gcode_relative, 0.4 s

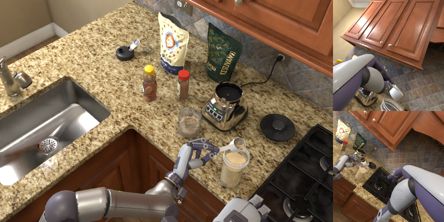R 335 -282 453, 17 -9 -98, 95 -25 19, 106, tips 16 -12 136, 28 115 137, 6 116 138, -18 116 134. L 635 -144 264, 70 -70 -13, -65 -55 -53, 0, tips 9 -49 135, 22 -51 136, 5 -58 139, -11 -28 71. Camera 12 -277 1176, 58 29 -76, 45 -89 1

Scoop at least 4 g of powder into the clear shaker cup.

T2 G91 G1 X3.0 Y-1.0 Z-0.5 A13.0 B-9.0 C-4.4 S0.0
